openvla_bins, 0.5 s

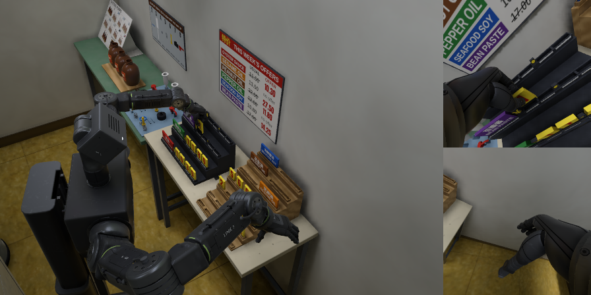R 152 253 1121, -1 74 67, 98 -12 14, 81, tips 13 -10 103, 18 89 104, 3 90 105, -11 90 102, -24 88 86. L -99 -111 1848, 1 74 67, -85 36 -38, 0, tips 13 -31 104, 13 -48 105, 5 -37 59, -8 -34 52, -18 -33 47. Base. Camera 1344, 0 -74 -67

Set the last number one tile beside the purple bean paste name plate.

128 128 128 128 128 128 255 128 128 128 128 128 128 128 128 128 128 128 128 128 128 128 127 131 135 128 128 128 2 128 128 128 128 128 128 128 128 128 128 128 128 128 128 128 128 128 128
